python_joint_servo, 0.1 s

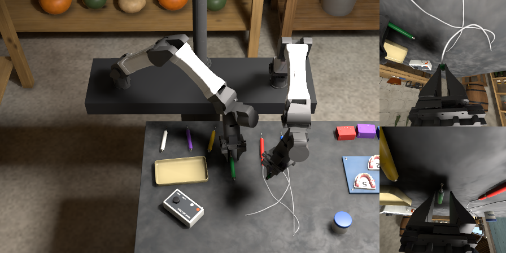R joints 57 48 76 32 115 48, 382 115 14, 55 7 -83, -7 100 4, 34. L joints 2 33 74 51 64 -32, 524 227 131, 31 -46 -84, 66 74 -16, 10. Camera 1420 18 1496, -62 -3 -78, -2 100 -2
right.servo_j([0.991, 0.843, 1.322, 0.567, 2.004, 0.840])
right.gripper.move(0.034)
left.servo_j([0.040, 0.576, 1.299, 0.894, 1.112, -0.553])
left.gripper.move(0.010)

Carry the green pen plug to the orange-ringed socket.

right.servo_j([0.991, 0.839, 1.321, 0.585, 2.004, 0.841])
left.gripper.move(0.000)
